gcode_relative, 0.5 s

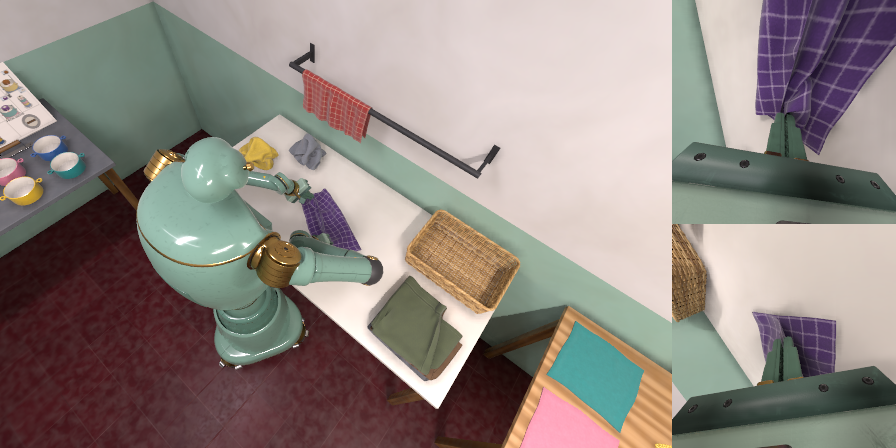R 351 -202 59, 59 -28 -76, -69 32 -65, 2. L 498 48 48, 58 -27 -77, -70 33 -64, 2. Base. Camera -155 -552 1288, 43 29 -86, 64 -77 6

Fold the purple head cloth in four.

T1 G91 G1 X-1.9 Y1.1 Z-4.5 A0.1 B0.2 C0.0 S3.5
T2 G91 G1 X-2.4 Y0.9 Z-3.6 A0.1 B0.3 C0.0 S0.0
